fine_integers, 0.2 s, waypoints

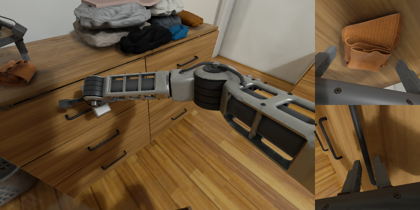R 546 159 132, 54 32 -78, 67 39 63, 23. L 619 394 293, 10 24 -97, -92 39 0, 110. Base. Camera 120 -14 524, 70 -12 -70, -17 -98 0
54580,15896,13173,13405,23308,8207,2272,61919,39415,29342,-16082,24377,2118,10994,0,0,0

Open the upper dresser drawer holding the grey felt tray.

55251,16265,12245,13392,23296,8226,1972,62115,40002,27167,-16078,24374,2096,10997,8,12,1
